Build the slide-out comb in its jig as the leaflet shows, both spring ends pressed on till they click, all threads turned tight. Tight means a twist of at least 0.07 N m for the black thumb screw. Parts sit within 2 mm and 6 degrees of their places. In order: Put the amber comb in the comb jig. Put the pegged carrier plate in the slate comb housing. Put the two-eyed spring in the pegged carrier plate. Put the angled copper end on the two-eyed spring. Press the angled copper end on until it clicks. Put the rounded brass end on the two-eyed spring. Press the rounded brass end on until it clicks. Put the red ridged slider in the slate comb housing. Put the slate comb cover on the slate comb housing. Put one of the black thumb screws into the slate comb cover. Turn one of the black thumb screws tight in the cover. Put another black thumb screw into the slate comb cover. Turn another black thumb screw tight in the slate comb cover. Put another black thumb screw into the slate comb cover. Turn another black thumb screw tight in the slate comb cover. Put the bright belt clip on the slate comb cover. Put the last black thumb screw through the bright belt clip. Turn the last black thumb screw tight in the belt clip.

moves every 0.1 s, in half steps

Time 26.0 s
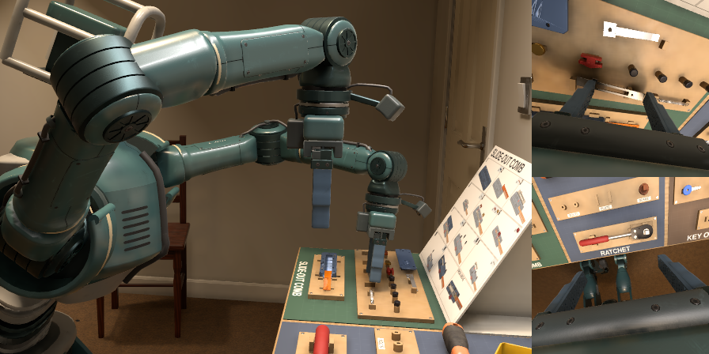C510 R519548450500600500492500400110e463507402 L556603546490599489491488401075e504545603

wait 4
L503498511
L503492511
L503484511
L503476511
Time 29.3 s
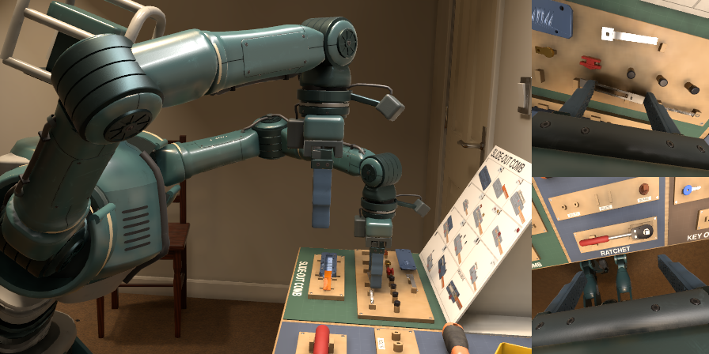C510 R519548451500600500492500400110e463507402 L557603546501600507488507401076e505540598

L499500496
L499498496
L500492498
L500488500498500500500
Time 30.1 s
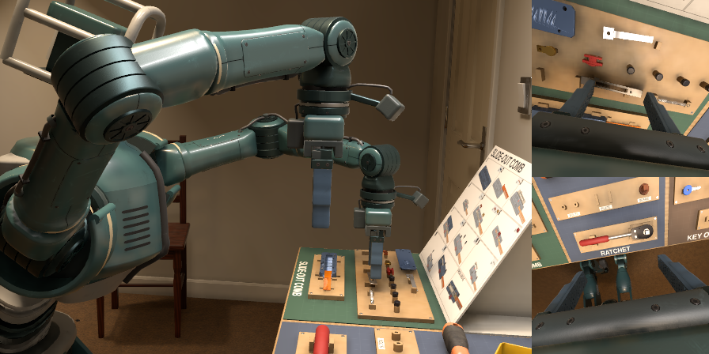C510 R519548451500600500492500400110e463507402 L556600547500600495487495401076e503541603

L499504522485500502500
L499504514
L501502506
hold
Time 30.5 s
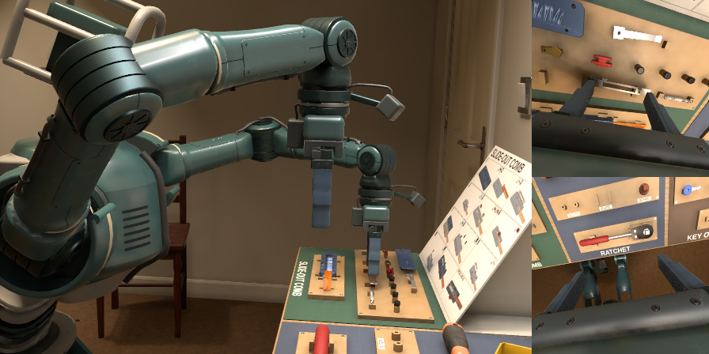C510 R519548451500600500492500400110e463507402 L556600550499599489487489401076e500543608

hold
hold
L500506500
L500512500500498500500
L500514498
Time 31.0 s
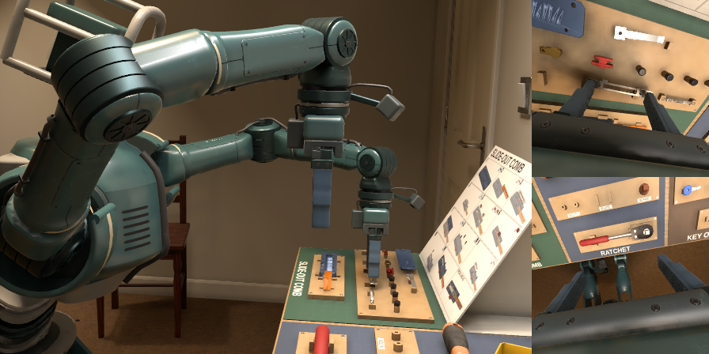C510 R519548451500600500492500400110e463507402 L556602550499599489488489401076e500544608

L500512498
L499508498
L498504500
hold
hold
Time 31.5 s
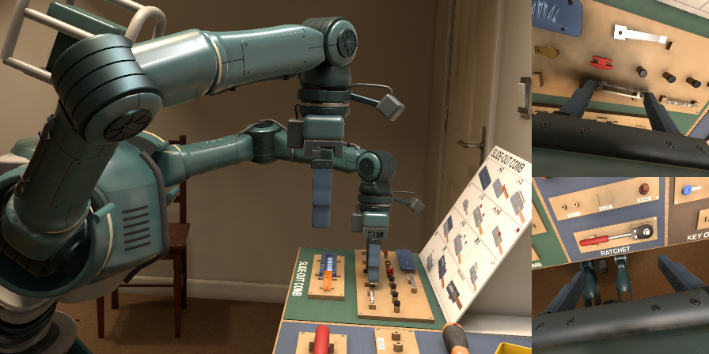C510 R519548451500600500492500400110e463507402 L556603550499599489488489401076e501544608

hold
L500500500500500500460
L500500500500500500460
L500500500500500500460
L500500500500500500490
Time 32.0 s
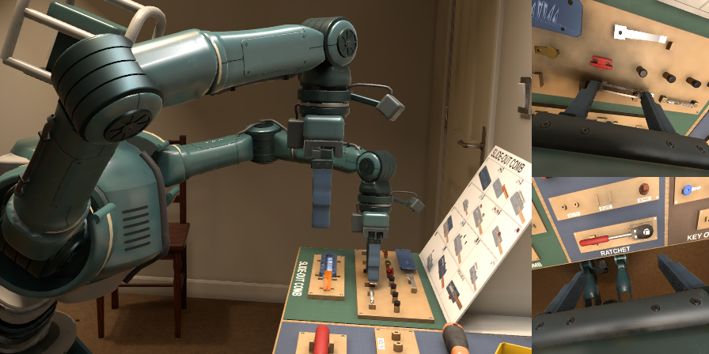C510 R519548451500600500492500400110e463507402 L556603550499599489488489401067e501544608

L500500500500500500490
L500500500500500500490
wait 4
L497478503
L489458510
L463458534501502502500e469480535
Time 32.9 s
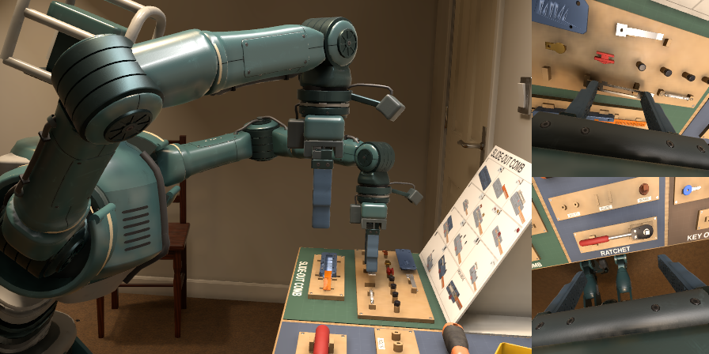C510 R519548451500600500492500400110e463507402 L555599551499599489488489401067e500543609

L434472560503502505500e448486559
L418488573501502506500e432500574
L421500571501502506500e434510566
L442516552
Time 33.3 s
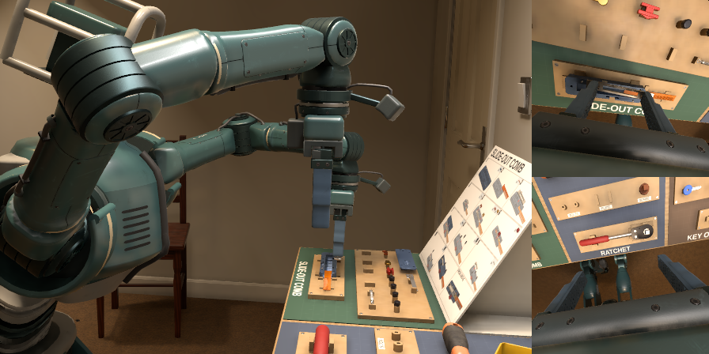C510 R519548451500600500492500400110e463507402 L539596566496599490487489401067e487542622

L466524529
L487518511
hold
hold
L500504500501500502500
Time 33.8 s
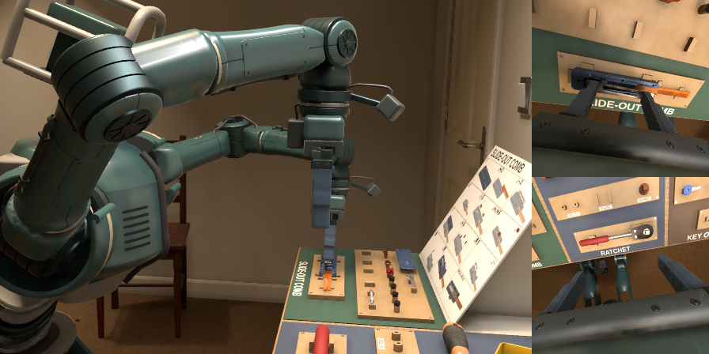C510 R519548451500600500492500400110e463507402 L536599568495599490487490401067e483544626

L501508502501498502500
L504508501
L506504499
L502504499
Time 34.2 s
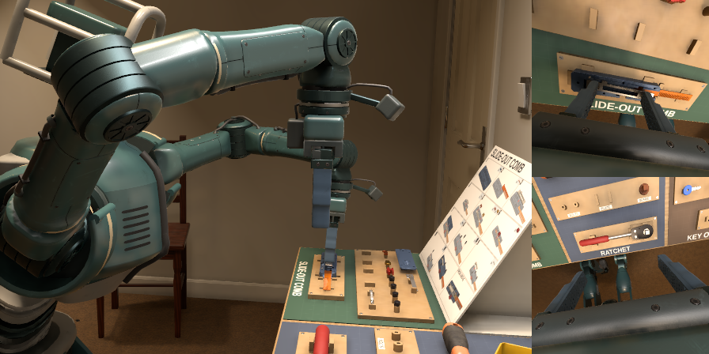C510 R519548451500600500492500400110e463507402 L537600569494599491488490401067e484545625

L496504501
L497504505
L500504508
L501506504507500498500
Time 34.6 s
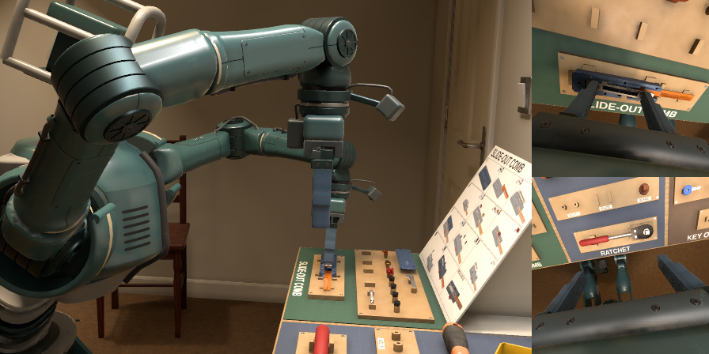C510 R519548451500600500492500400110e463507402 L537601569494599491488490401067e483545626

L502508500512500495500
L502506499510500494500
hold
hold
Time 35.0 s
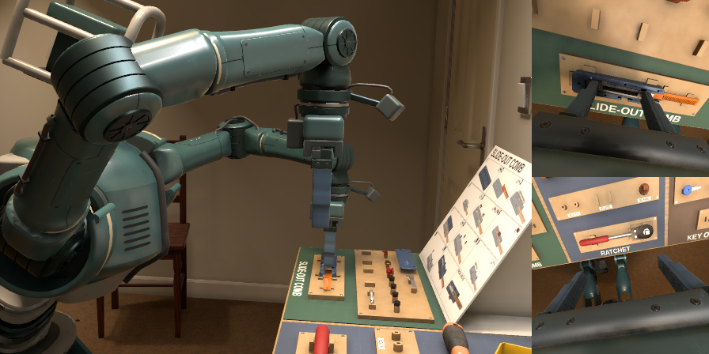C510 R519548451500600500492500400110e463507402 L537602569497600496488496401067e484545625

hold
L500502500505500497500
L500504500509500496500
hold
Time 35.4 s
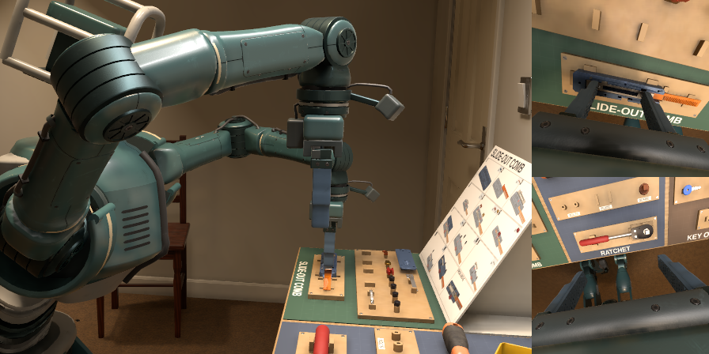C510 R519548451501600500492500400110e463507402 L537602569499600500487500401067e485544625

L500508500
hold
hold
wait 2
L500502500500498498510
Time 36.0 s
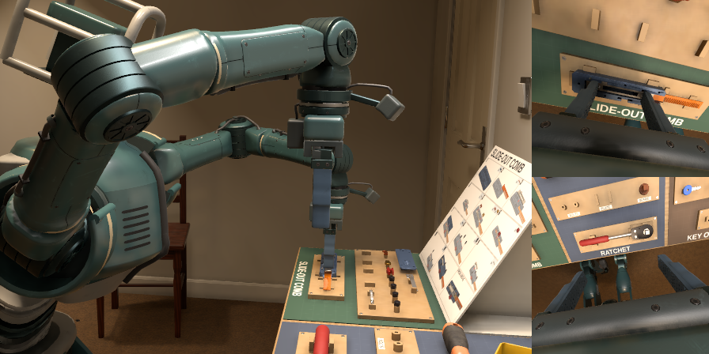C510 R519548451500600500492500400110e463507402 L537602569499600500487500401067e485544624

L500502500500498498507
L500502500502500500500
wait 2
L500502500500500500500
hold
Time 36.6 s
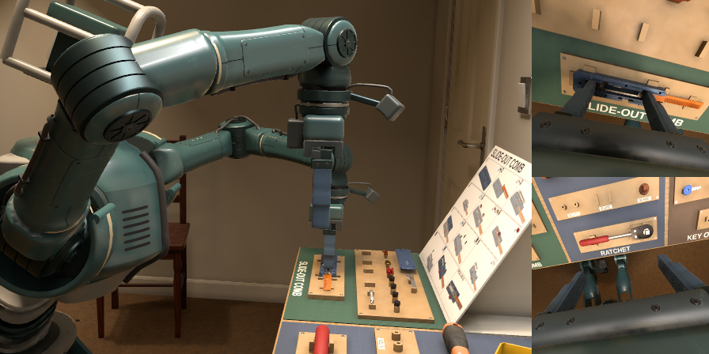C510 R519548451500600500492500400110e463507402 L537602569499600500488500401074e485544624

hold
L502482492500498500460
L507466481500490500460
L519466449500456500460e536472462
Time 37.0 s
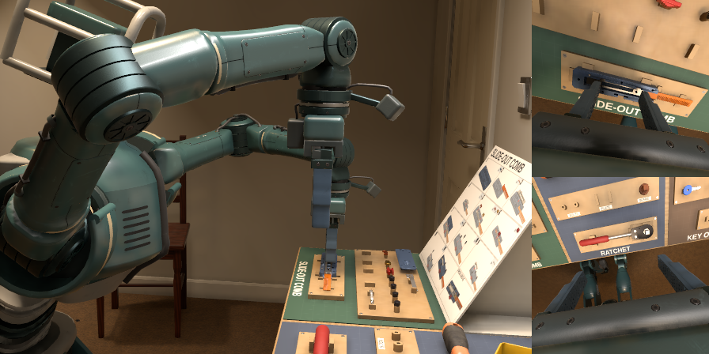C510 R519548451500600500492500400110e463507402 L538598566499600500494500400055e486543623

L529480416500418500460e557468438
L536492396502398499462e564470423
L536498389500392498500e565478413
L535500391500390498500e557482411
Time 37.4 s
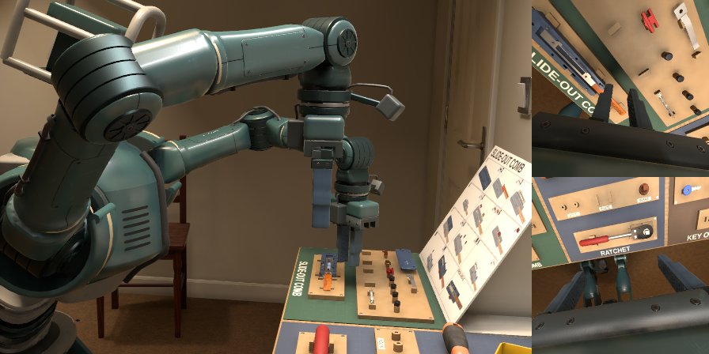C510 R519548451500600500492500400110e463507402 L544596544500600500562500421019e498537608

L535500391500390498500e553484404
L536506398500396498500e544488404
L531512407499406498500e534492412
L521520441499438498500e522504444
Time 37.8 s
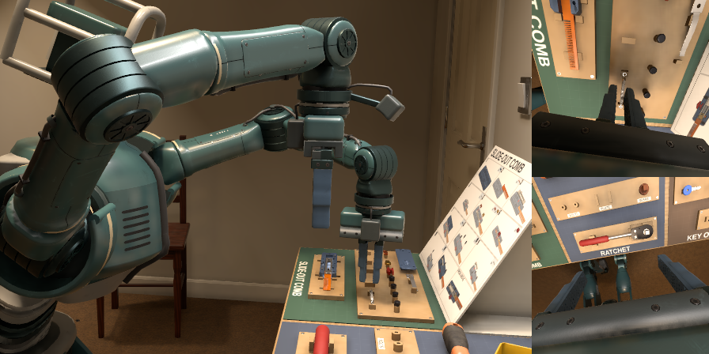C510 R519548450500600500492500400110e463507402 L551598524500600500598500480013e508534588

L509524473500470498500
L503518495
L500508500
hold
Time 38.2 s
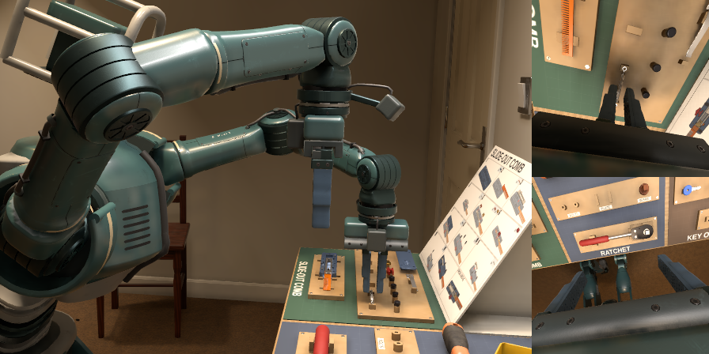C510 R519548451500600500492500400110e463507402 L551601522500600501599500487013e509536585

hold
L500506500
L498512500
L498516501
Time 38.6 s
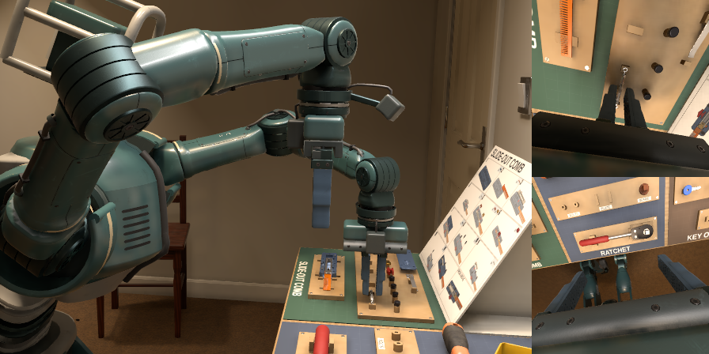C510 R519548451500600500492500400110e463507402 L551603522501600500599500487013e509537585

L500512502
L500508500
L500504500
hold
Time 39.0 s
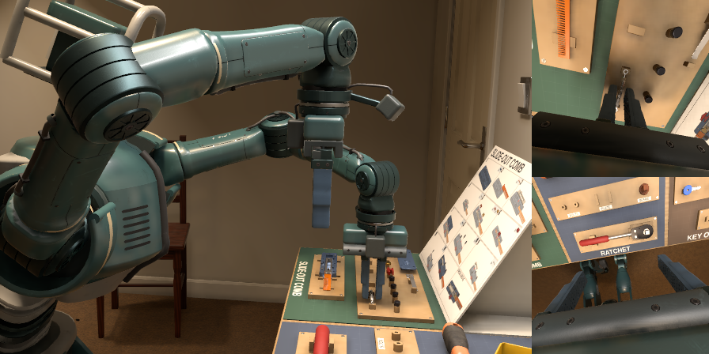C510 R519548451500600500492500400110e463507402 L551604522500600500599500487013e510537585

hold
L500500500498500500487
hold
hold
hold
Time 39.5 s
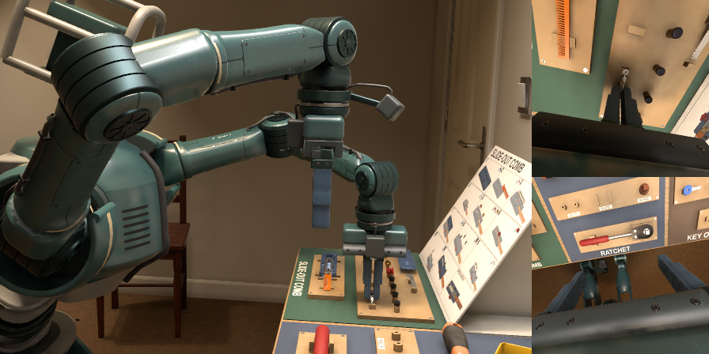C510 R519548451500600500492500400110e463507402 L551604522501600500599499487004e509538586

hold
hold
L497480505
L494464517
L484464550
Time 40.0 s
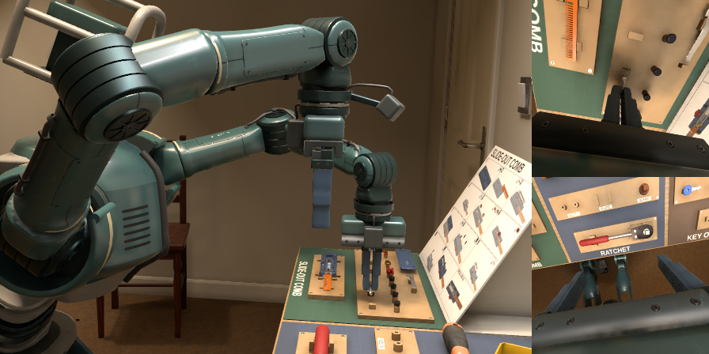C510 R519548450500600500492500400110e463507402 L550600525501600500599499487004e509536587

L474480582e465486574
L466492603501500502500e453490589
L463498608e446500594
L462500610e443510591
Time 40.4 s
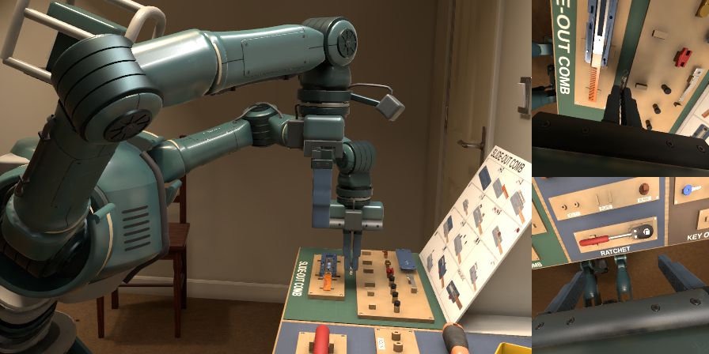C510 R519548451500600500492500400110e463507402 L543598546501600500599499487004e500534605

L465502609e438512586
L466506603500498500500e433514578
L470510589
L479520559
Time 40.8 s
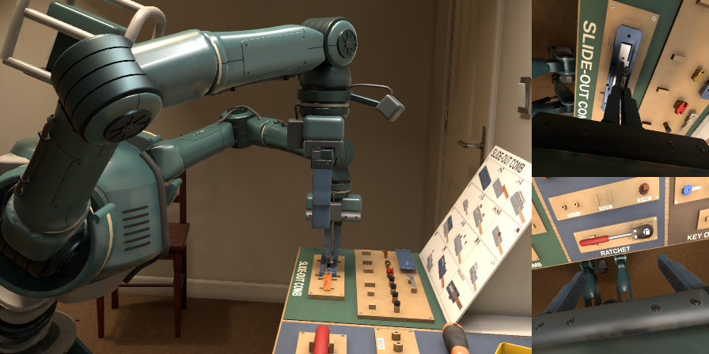C510 R519548451500600500492500400110e463507402 L537599567501600500599499488004e486538622

L491526527
L498520508
hold
hold
L500500500500500500510
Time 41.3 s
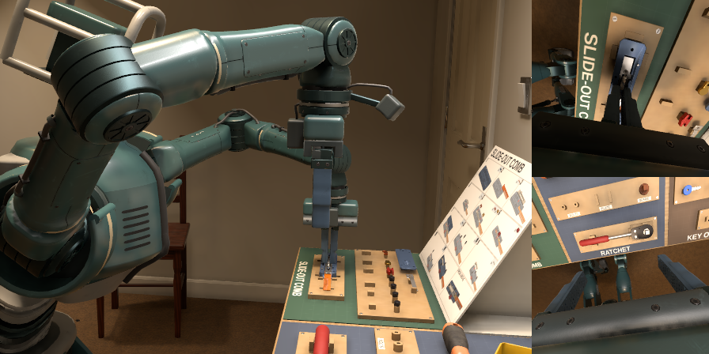C510 R519548451500600500492500400110e463507402 L537602569501600500599499488004e484540624

L500500498500500500508
hold
hold
L500500500
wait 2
L511486507500500500503
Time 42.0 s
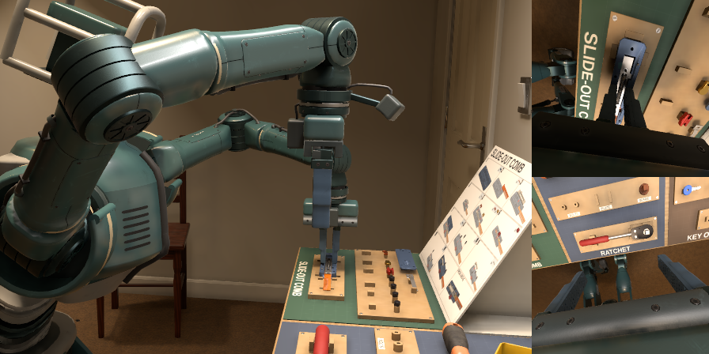C510 R519548451500600500492500400110e463507402 L537602569501600500599499488012e484540624

L525474516
L553476534
L579490548500502500500
L593498558e531500473
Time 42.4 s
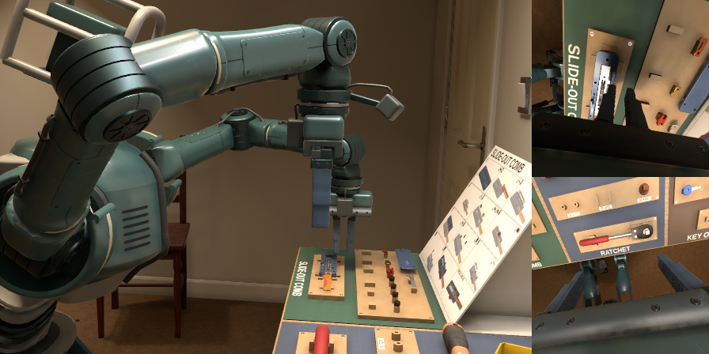C510 R519548451500600500492500400110e463507402 L547598575500600500599500488015e487539622

L594500560e537500466
L593500558e541504461
L586504554e544510457
L562510540500502500500e533510465
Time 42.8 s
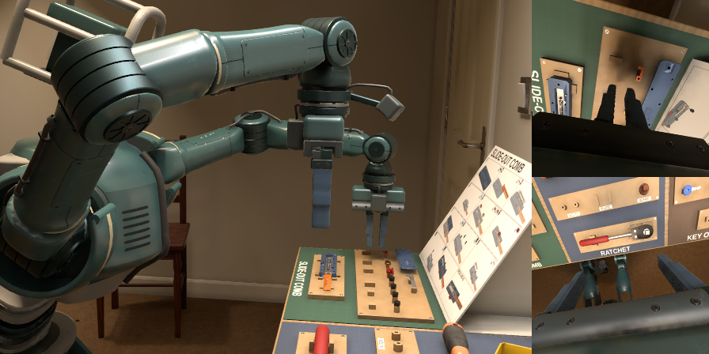C510 R519548451500600500492500400110e463507402 L566598586500600500599500487015e495540614

L535514523
L516510510
hold
hold
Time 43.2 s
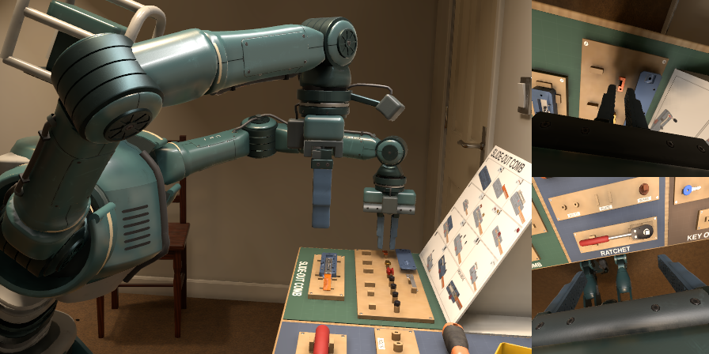C510 R519548451500600500492500400110e463507402 L571600589500600500599500486015e498542611

hold
L500508500500498498500
L500514498
L500516500
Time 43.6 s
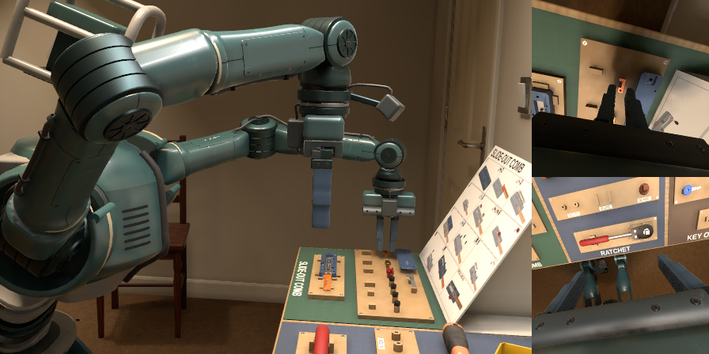C510 R519548451500600500492500400110e463507402 L571602589501600500599499487015e498542611

L500510500
L500506500
L500504498
hold
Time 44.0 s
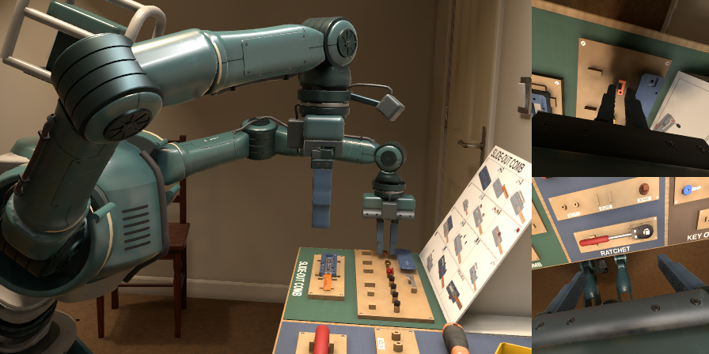C510 R519548451500600500492500400110e463507402 L571603589501600500599499487015e498543611

hold
hold
L500500500500500500485
hold
hold
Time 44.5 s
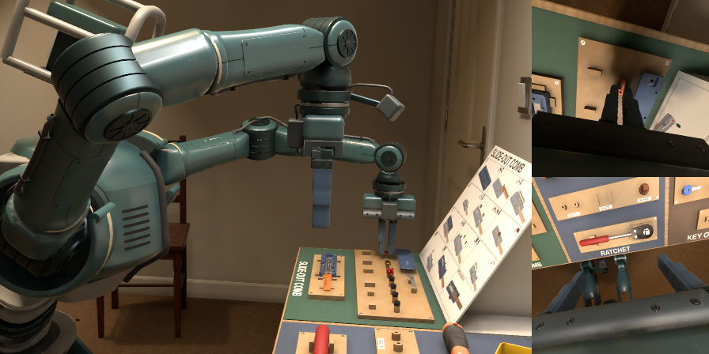C510 R519548451500600500492500400110e463507402 L571603589501600500599499487008e498543611

hold
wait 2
L494484499
L483468494
L453468482
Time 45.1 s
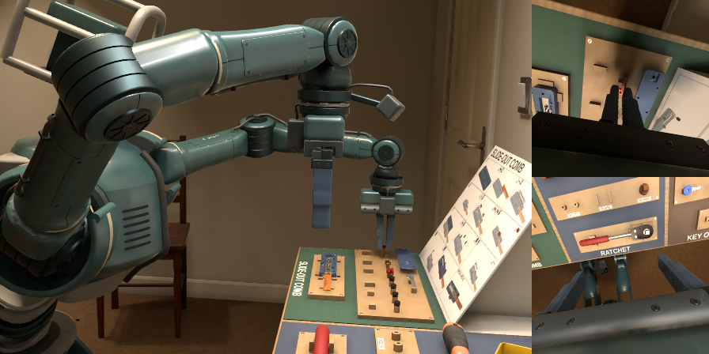C510 R519548451500600500492500400110e463507402 L568599588501600500599499487008e497542612

L423482469500500502500
L404492462e446490551
L399498461e448490545
L402504461
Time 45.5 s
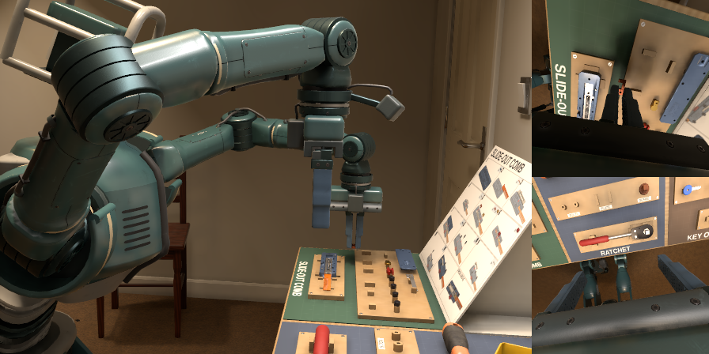C510 R519548451500600500492500400110e463507402 L549598581501600500599499487008e486539622

L412508464
L440514475
L468520488
L488518497
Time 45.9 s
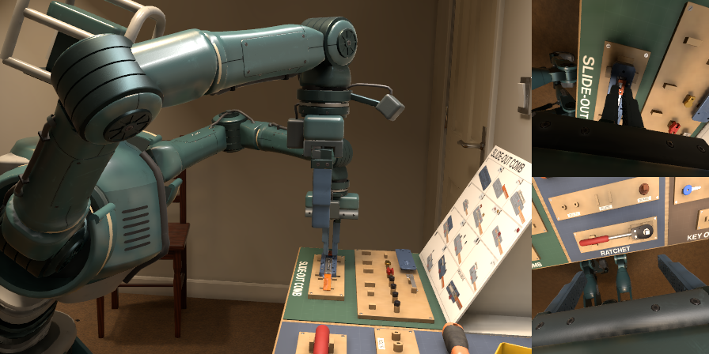C510 R519548451500600500492500400110e463507402 L538601577500600500599500487008e481541627

L496508499
hold
hold
L500504500498500500500
L500508500
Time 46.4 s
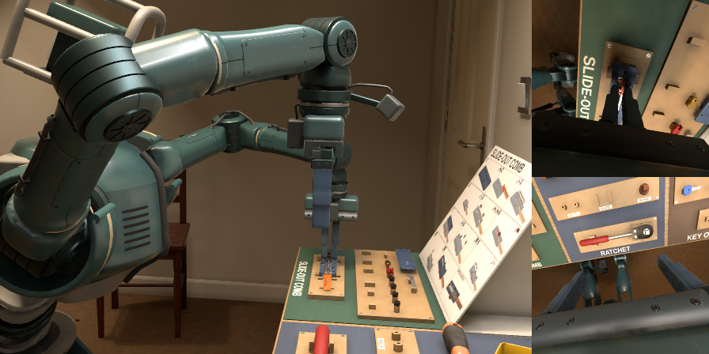C510 R519548451500600500492500400110e463507402 L538602577500600500599500487008e481541627

L500506498
hold
hold
L500502500
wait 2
L500502500500500500510
